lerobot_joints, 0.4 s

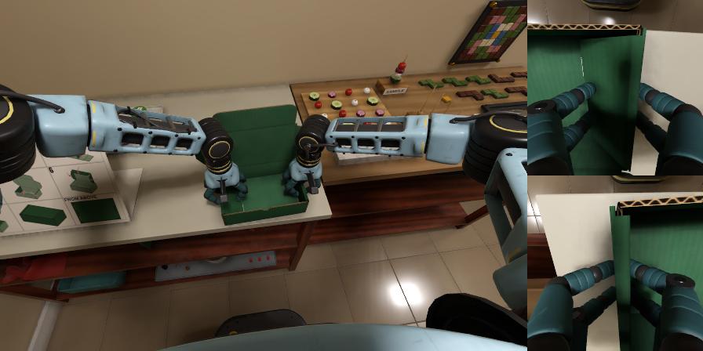R joints 82 39 -107 94 -99 68 147, 473 -167 25, 0 0 -100, 0 100 0, 4, tips 19 -5 124, 19 15 128, -19 17 128, -19 -2 129. L joints 100 13 -127 88 103 -56 -20, 465 49 46, 0 -1 -100, -5 100 -1, 40, tips 19 27 130, 19 -29 131, -19 -28 131, -19 27 131. Torso joints 774. Base. Head -7 55. Camera 123 -10 604, 57 -7 -82, -13 -99 0
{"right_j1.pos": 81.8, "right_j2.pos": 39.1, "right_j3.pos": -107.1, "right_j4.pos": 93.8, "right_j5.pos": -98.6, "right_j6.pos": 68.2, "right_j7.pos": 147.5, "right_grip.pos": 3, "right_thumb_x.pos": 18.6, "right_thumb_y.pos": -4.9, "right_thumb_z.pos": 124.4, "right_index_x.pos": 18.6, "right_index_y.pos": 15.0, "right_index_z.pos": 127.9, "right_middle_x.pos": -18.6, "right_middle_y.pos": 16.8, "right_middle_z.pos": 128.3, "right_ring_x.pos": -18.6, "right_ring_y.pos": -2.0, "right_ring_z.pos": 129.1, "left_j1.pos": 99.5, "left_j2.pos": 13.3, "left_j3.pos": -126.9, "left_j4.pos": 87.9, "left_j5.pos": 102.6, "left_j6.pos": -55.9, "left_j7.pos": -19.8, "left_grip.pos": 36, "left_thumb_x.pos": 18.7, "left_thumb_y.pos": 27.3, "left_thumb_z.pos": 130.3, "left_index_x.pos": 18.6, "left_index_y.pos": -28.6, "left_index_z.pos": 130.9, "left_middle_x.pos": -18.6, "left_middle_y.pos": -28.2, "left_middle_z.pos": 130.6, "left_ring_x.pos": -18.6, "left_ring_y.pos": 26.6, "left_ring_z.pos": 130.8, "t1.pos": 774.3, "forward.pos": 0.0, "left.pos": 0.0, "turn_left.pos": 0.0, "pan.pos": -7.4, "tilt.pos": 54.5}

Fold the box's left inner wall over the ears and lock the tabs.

{"right_j1.pos": 81.1, "right_j2.pos": 38.5, "right_j3.pos": -107.4, "right_j4.pos": 92.6, "right_j5.pos": -98.5, "right_j6.pos": 67.9, "right_j7.pos": 146.5, "right_grip.pos": 0, "right_thumb_x.pos": 18.7, "right_thumb_y.pos": 1.4, "right_thumb_z.pos": 121.4, "right_index_x.pos": 18.6, "right_index_y.pos": -9.1, "right_index_z.pos": 115.2, "right_middle_x.pos": -18.6, "right_middle_y.pos": -9.5, "right_middle_z.pos": 113.9, "right_ring_x.pos": -18.6, "right_ring_y.pos": 29.9, "right_ring_z.pos": 104.4, "left_j1.pos": 98.0, "left_j2.pos": 15.1, "left_j3.pos": -126.5, "left_j4.pos": 88.1, "left_j5.pos": 100.6, "left_j6.pos": -56.0, "left_j7.pos": -20.1, "left_grip.pos": 17, "left_thumb_x.pos": 18.7, "left_thumb_y.pos": 23.1, "left_thumb_z.pos": 129.9, "left_index_x.pos": 18.6, "left_index_y.pos": -19.4, "left_index_z.pos": 129.4, "left_middle_x.pos": -18.6, "left_middle_y.pos": -20.1, "left_middle_z.pos": 129.3, "left_ring_x.pos": -18.6, "left_ring_y.pos": 20.0, "left_ring_z.pos": 129.4, "t1.pos": 774.8, "forward.pos": 0.1, "left.pos": 0.0, "turn_left.pos": 0.0, "pan.pos": -7.4, "tilt.pos": 54.5}
